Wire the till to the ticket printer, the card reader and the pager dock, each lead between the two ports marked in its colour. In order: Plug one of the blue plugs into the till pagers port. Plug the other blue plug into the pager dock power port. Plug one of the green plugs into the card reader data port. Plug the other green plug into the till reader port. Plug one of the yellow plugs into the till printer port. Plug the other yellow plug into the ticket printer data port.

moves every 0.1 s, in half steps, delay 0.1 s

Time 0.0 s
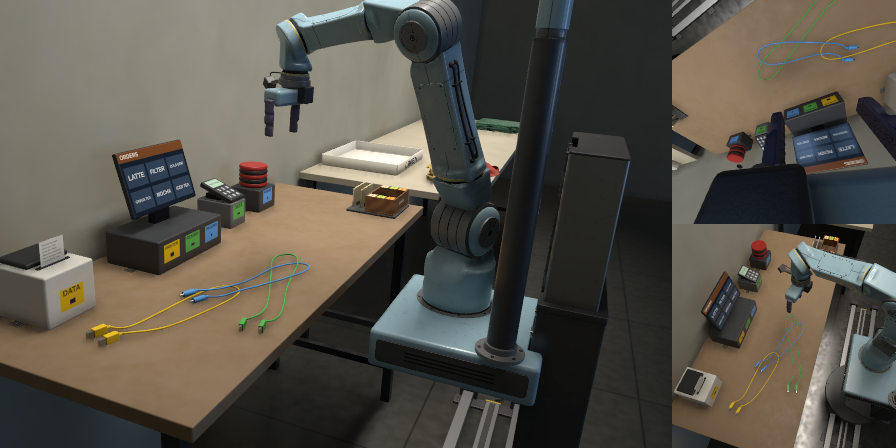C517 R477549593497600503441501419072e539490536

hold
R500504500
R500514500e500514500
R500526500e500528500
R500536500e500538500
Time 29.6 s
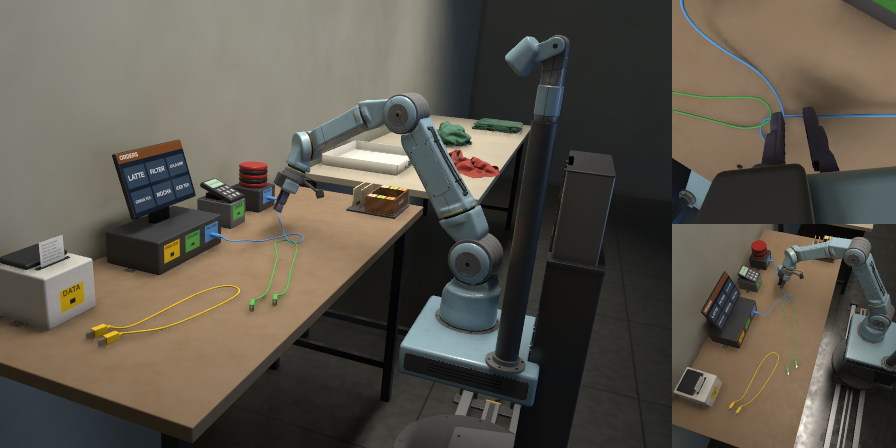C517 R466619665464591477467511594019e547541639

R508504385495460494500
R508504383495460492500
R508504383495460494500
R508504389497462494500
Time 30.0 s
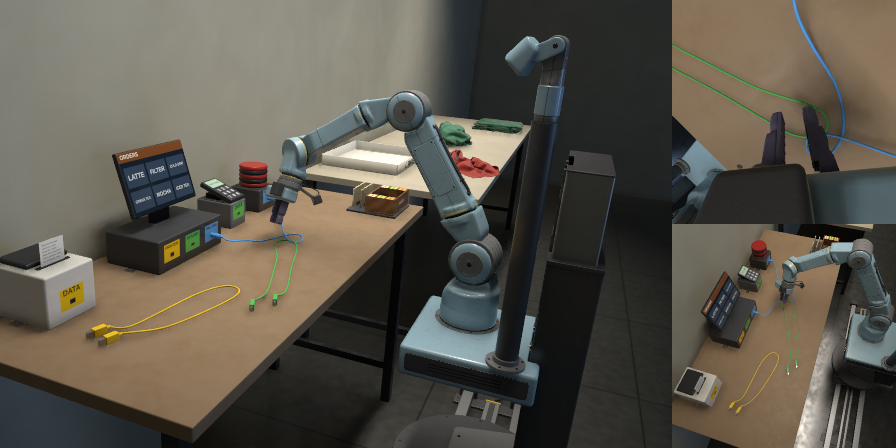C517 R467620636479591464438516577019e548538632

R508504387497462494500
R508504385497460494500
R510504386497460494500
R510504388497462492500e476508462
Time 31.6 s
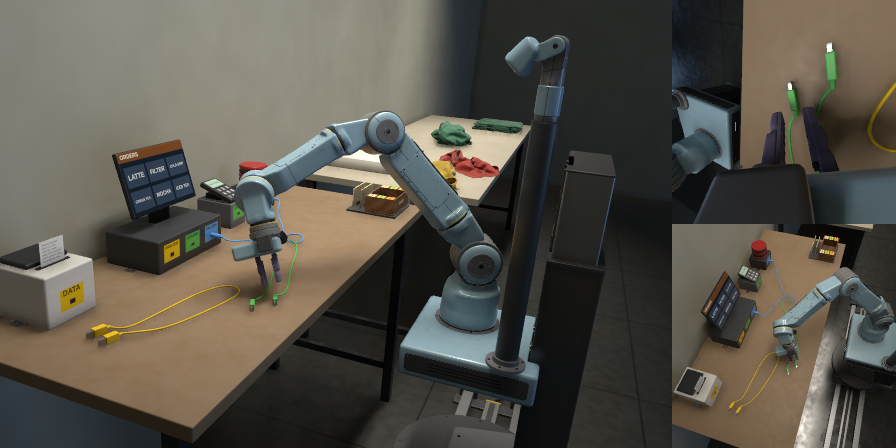C517 R473627559528590466404529498019e528549606

hold
R499514494500498498500
R499528490
R497530492500498500500
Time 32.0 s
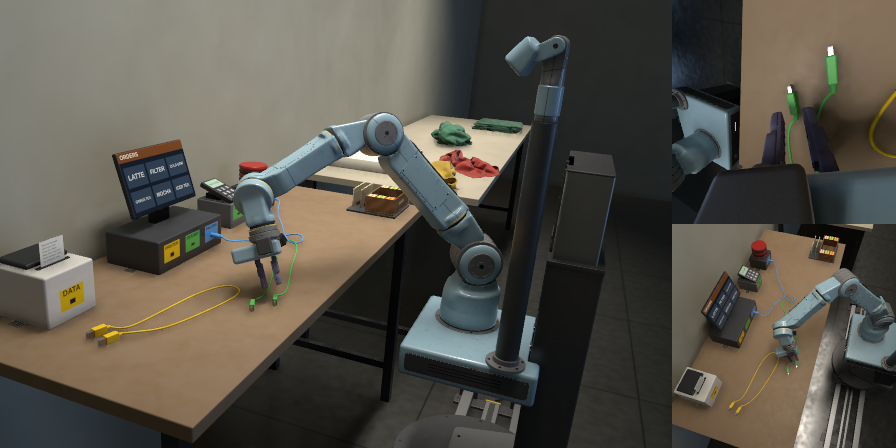C517 R473629558529590466405530497019e527550606

R500522498
R500520498
R502516500
R506510499
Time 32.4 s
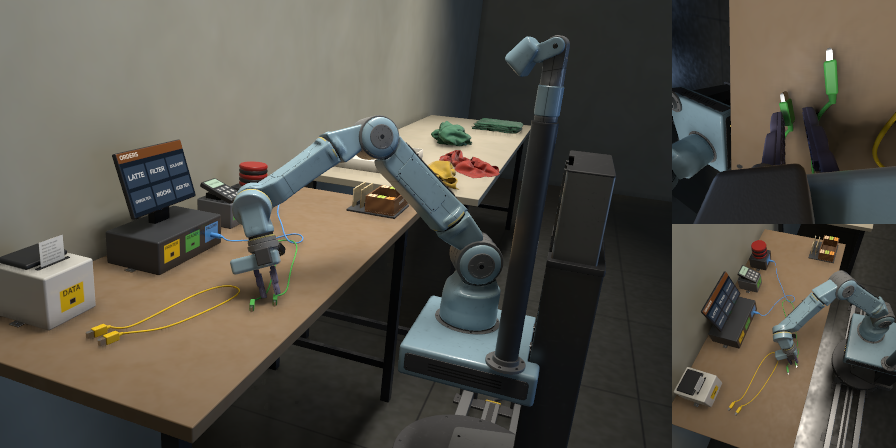C517 R473634558529590466404529497019e525552605

R512510501
R514512501
R514514501
R510514501
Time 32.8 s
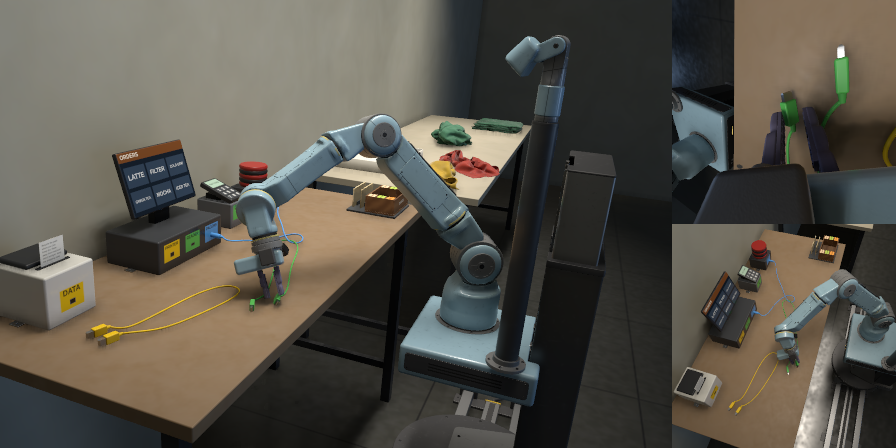C517 R476634558529590466405530497019e526551606

R506514499500500502497
R506506499501500508500
R506506499500500516500
R502506500499500524500
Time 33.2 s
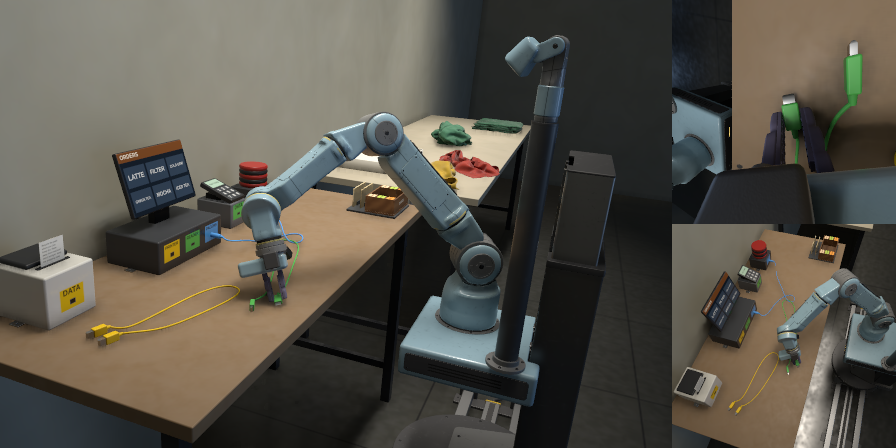C517 R477636558523591467403523497017e528549606

R502508502499500530500
R502510500499500530500
R502510500499502524500
R500508500499500512500
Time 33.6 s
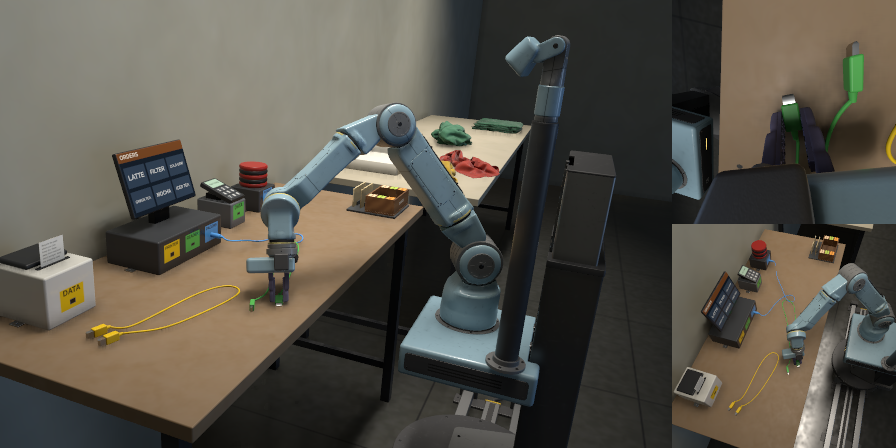C517 R477638558502594466400502497017e535543606

hold
hold
R500504500502500500492
R500504500502500500492
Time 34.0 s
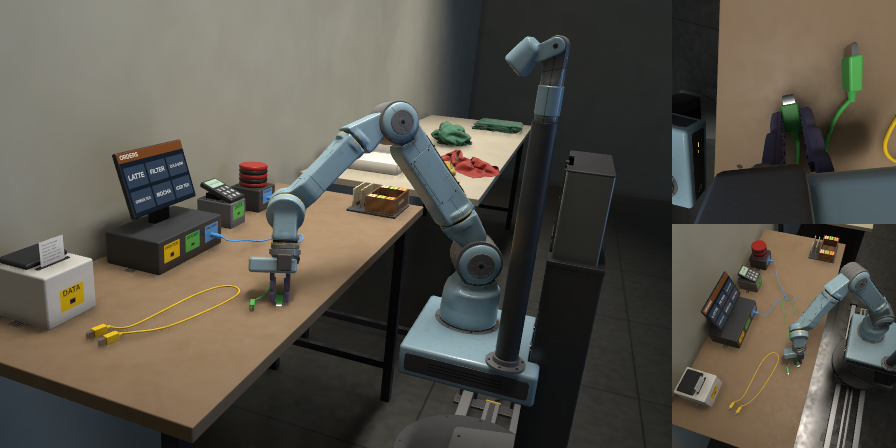C517 R477638558501594466400500497017e535543606

R500504500500500498492
hold
hold
hold
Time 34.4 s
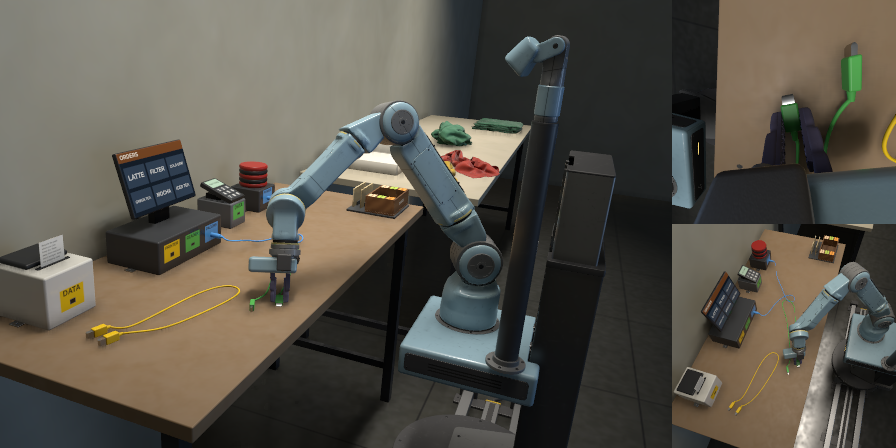C517 R477638558501594466400500497016e535543606

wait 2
R500498500
R500490504500502498500
R498476516500508500500
R493466531498516500500
R488460554496528500500
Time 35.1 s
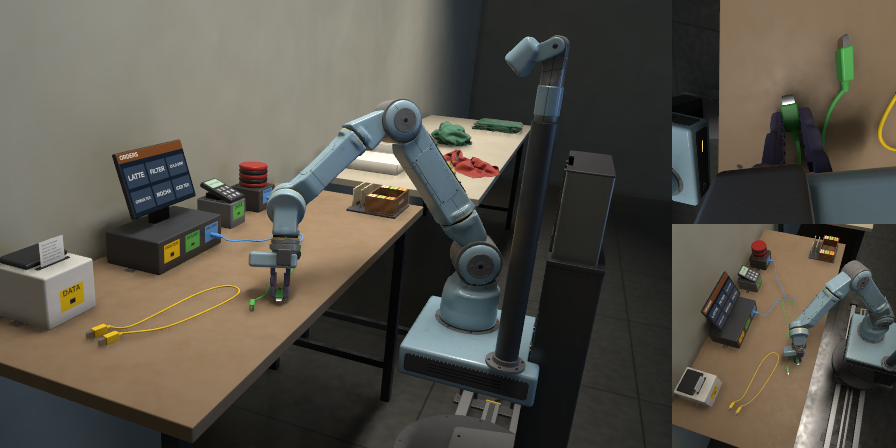C517 R477634560500594465400500501016e537542607

R482458576496538500500
R482458592496546500500
R478464601494550501500
R477470605494550501500e536482520
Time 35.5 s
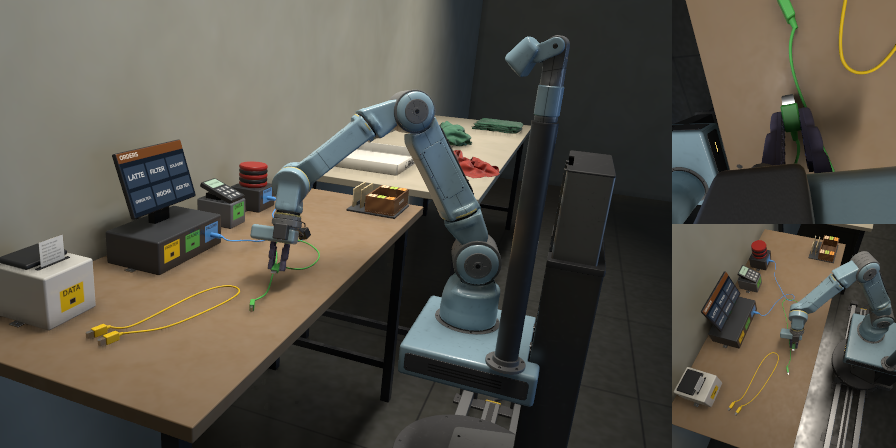C517 R472624581486592464407500536016e547535614

R477476609494552503500
R477486609496552502500
R478494611496550504500
R476500613496552504500
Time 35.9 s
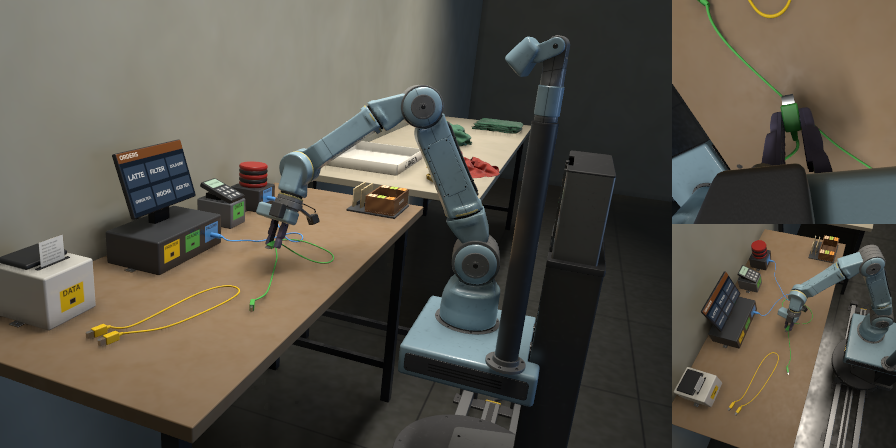C517 R468621605471590469428500569016e553533619

R476502615496552504500
R476506613498552504500
R478506615498552504500
R478506615499552506500
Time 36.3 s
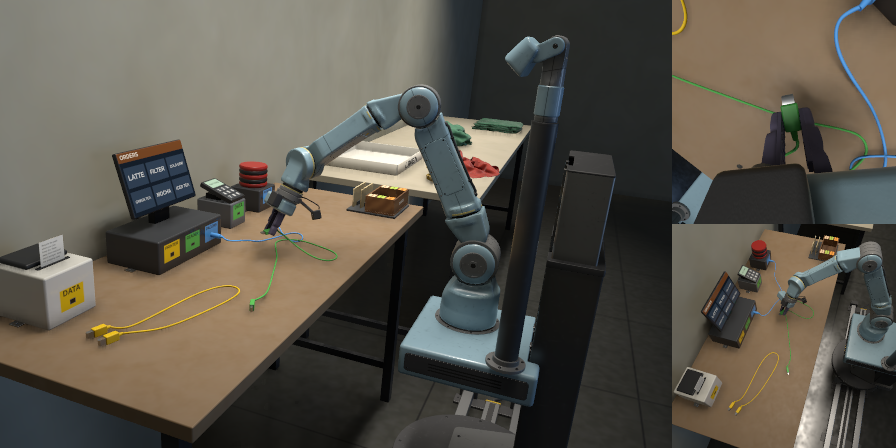C517 R463622631457589481460501592016e552534624

R478510615499552506500
R480516613499552506500
R480520613501550506500
R479522607501548506500
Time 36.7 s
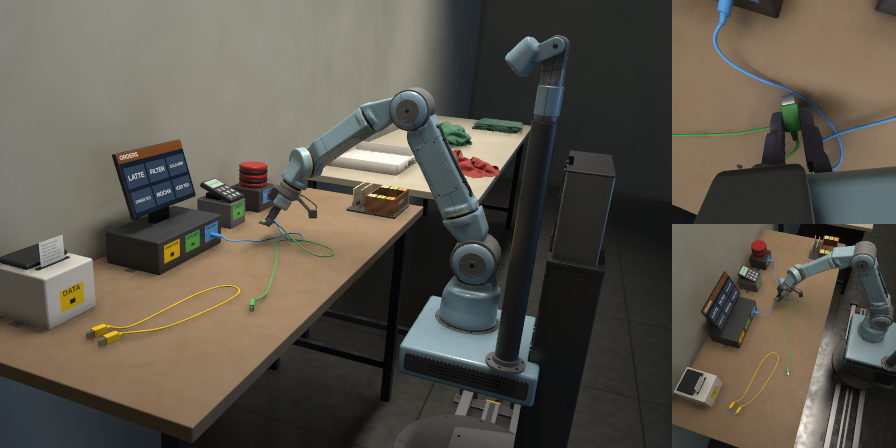C517 R459624653450586497495501600016e549537627

R476522599501546506500
R473524587502540504500
R469522570502532504500
R469520552502526504500
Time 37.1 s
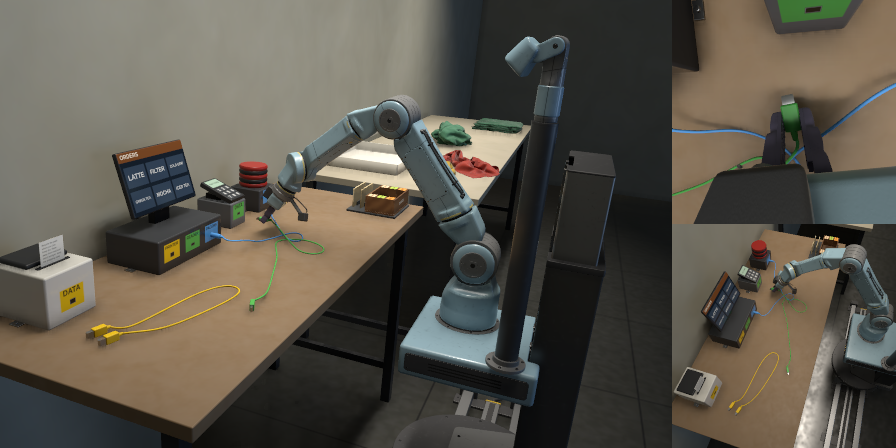C517 R453629676448584515530501596016e538544631

R474516535502518502500
R480510522500510500500
R487506513500506500500
R495502507
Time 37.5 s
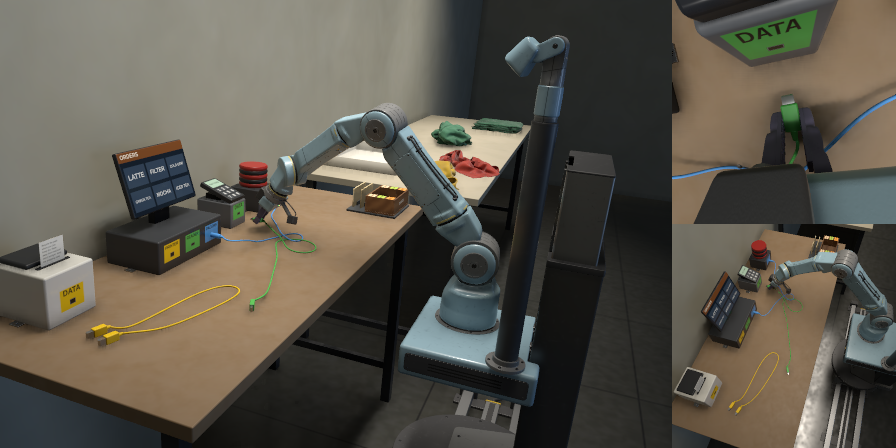C517 R448632682450584521539500592016e532549631

hold
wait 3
R494498501
R488496503
R480492504
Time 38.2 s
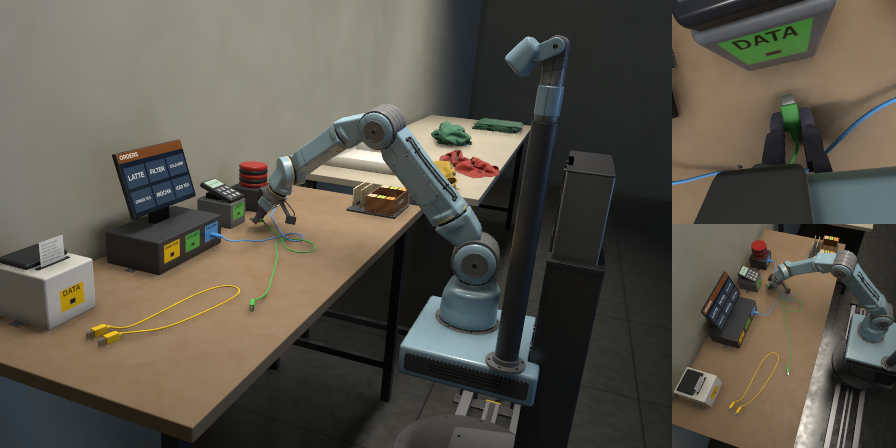C517 R447632682450584521539500592016e531550630

R474488505
R472490505500502502500
R477492507e481514492
R481496506e483514496
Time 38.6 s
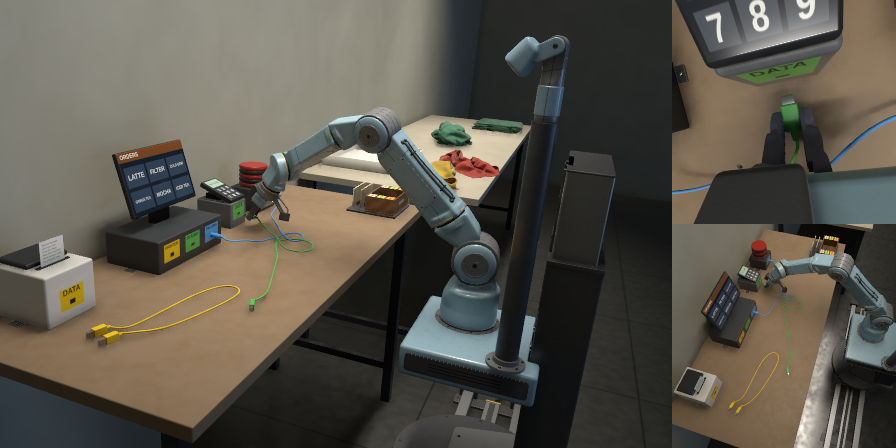C517 R442630683449583522540500592016e527552629

R483498506
R485500508
R485502508
R487500507
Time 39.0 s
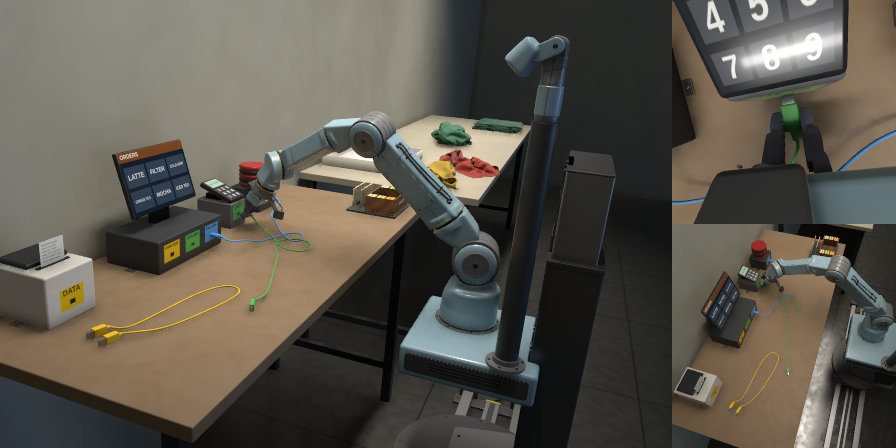C517 R438629685449583522540500592016e525555630

R488500505
hold
hold
hold
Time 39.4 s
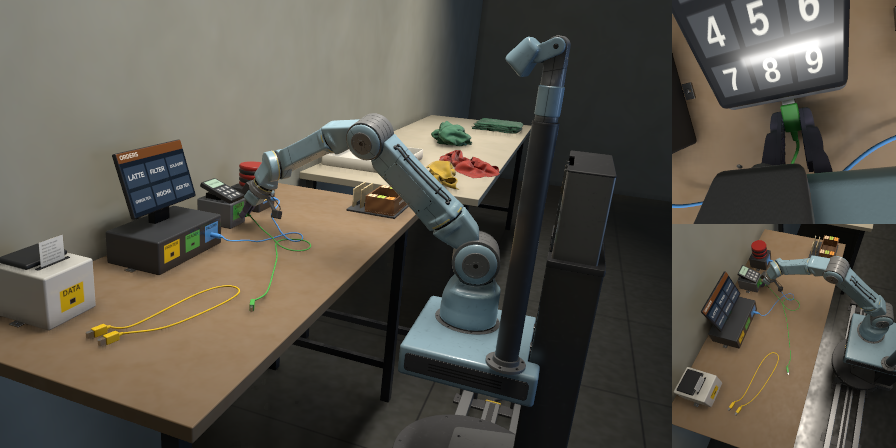C517 R438629685450584521540501592016e524556630

R486500505
R483500508
R481500508
R479500508
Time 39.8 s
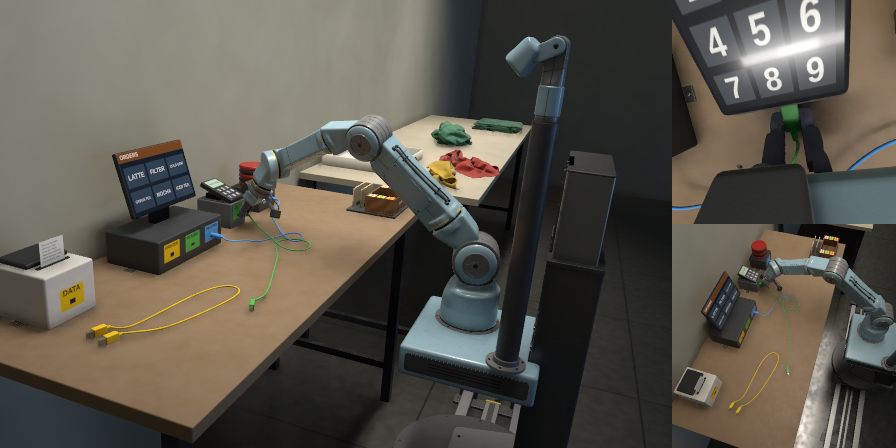C517 R437629685450584521540501592016e523557630

hold
hold
hold
R490500503
R498500500502498504512
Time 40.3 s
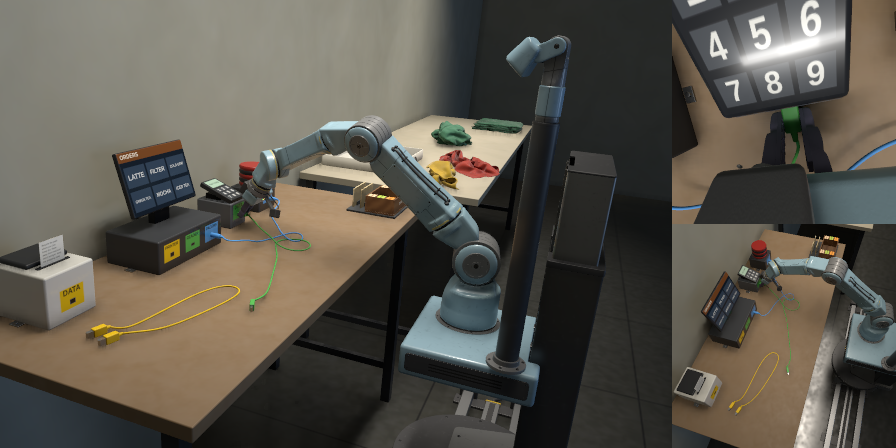C517 R436629685451584521540501592016e523557630

R500500500
R502500500
R502500500
hold
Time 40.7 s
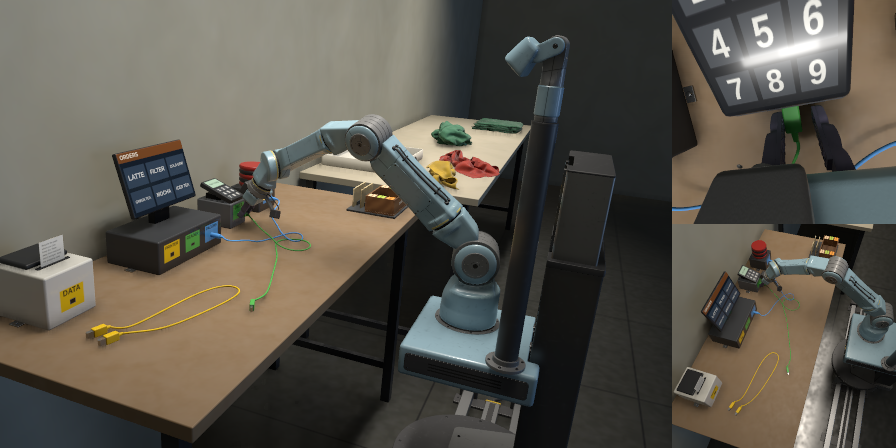C517 R436629685449584521540501592028e524556631

hold
R504494498
R507488493
R512482481500494500500
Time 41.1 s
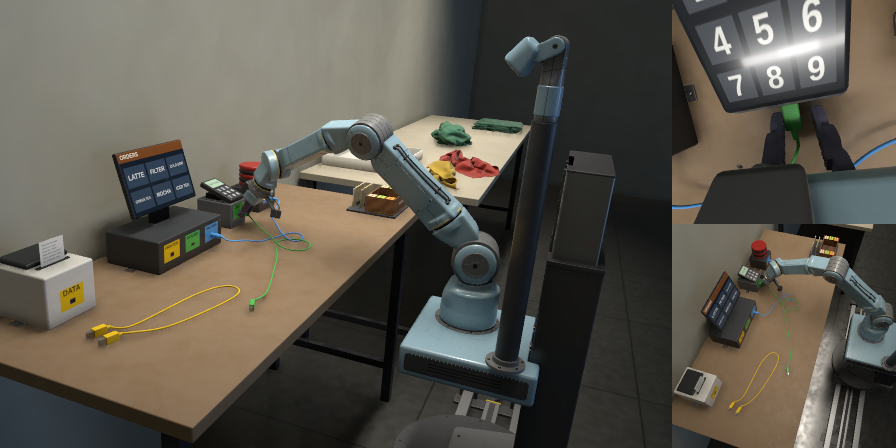C517 R437628685449583521540501592028e525555630

R517478466498488500492
R522472443496478498500
R524474419496468496500
R526480401494458497500
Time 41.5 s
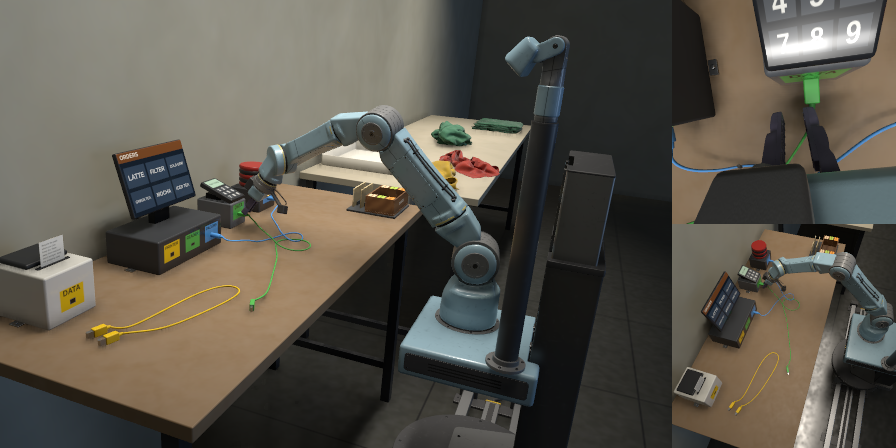C517 R442623672448584511524502597020e533548628

R525484391491452495500
R524486385491450495500
R524488381491448493500
R524492383493448493500
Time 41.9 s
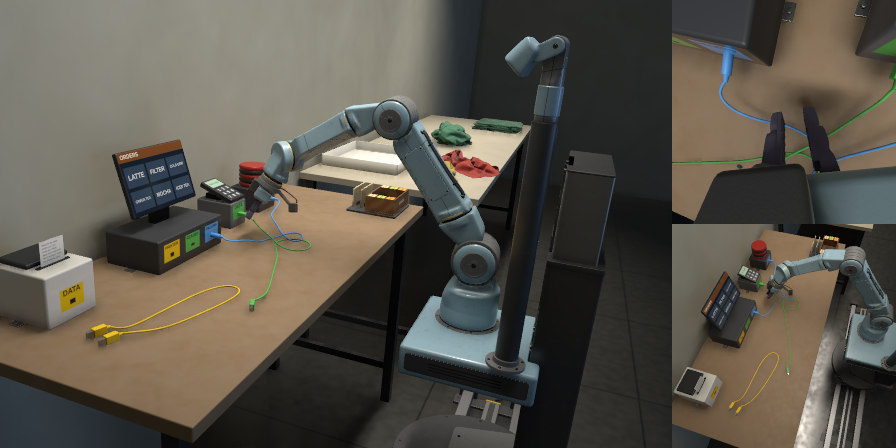C517 R447620648451586487487508599020e541541628

R522496383493448493500e506492485
R518500383493448491500
R516504382495448490500
R516506384497448492500
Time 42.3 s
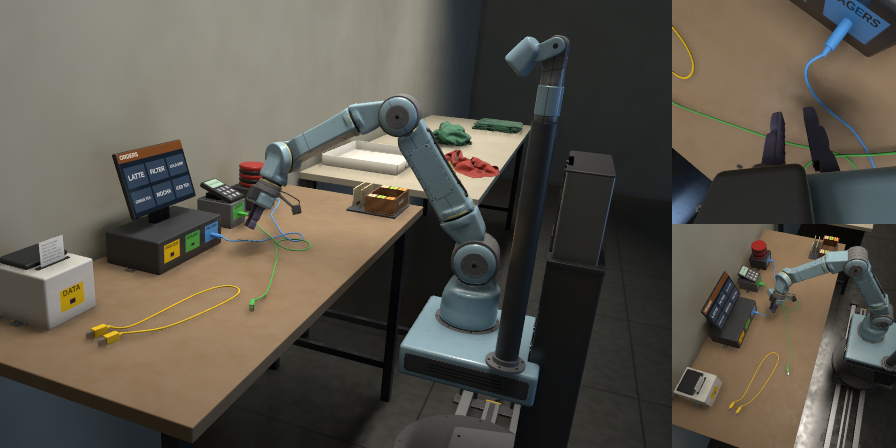C517 R451620622466588467451514586020e541541624

R518504385497448490500
R516506386497448490500
R516508388499448490500
R518506387499448490500
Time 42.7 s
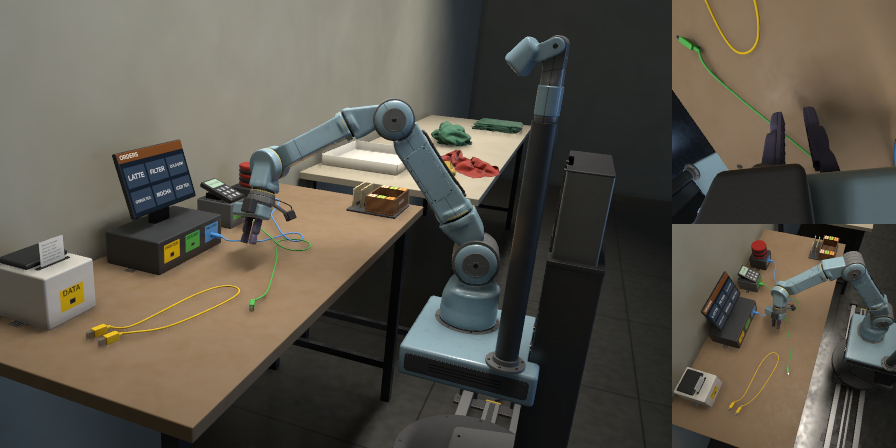C517 R455621596488589457422519560020e535544620

R518504387501448490500
R516506390501450492500
R516508390501450492500
R515510398503454492500
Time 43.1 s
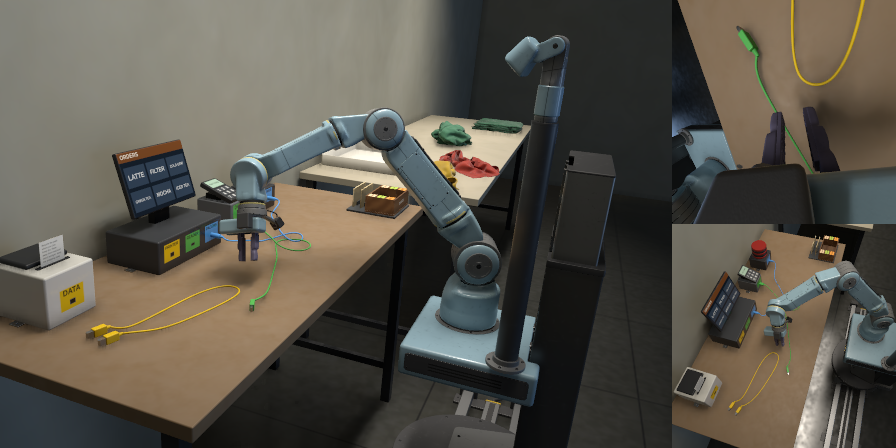C517 R458622572512590458407525526020e527550611

R514514406503458492500
R514518424501466494500
R510520441502474496500
R508514461502484498500e486518467
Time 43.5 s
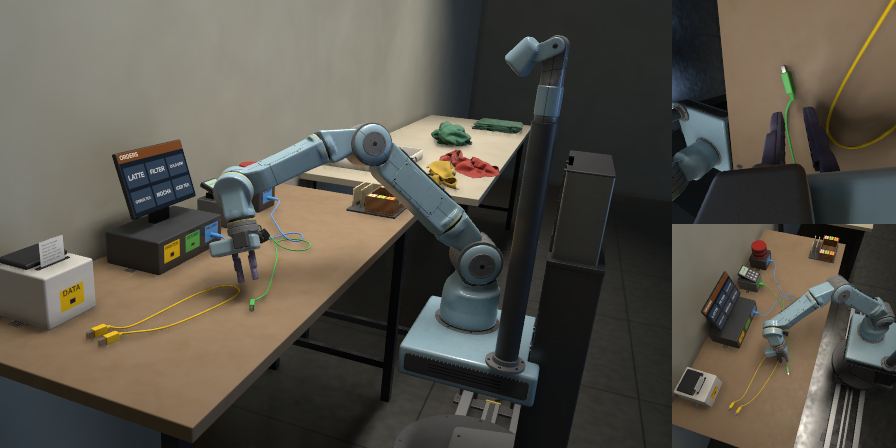C517 R461626554527590465404529501020e520558602

R504510477500492500500
R501504492500496500500
hold
hold
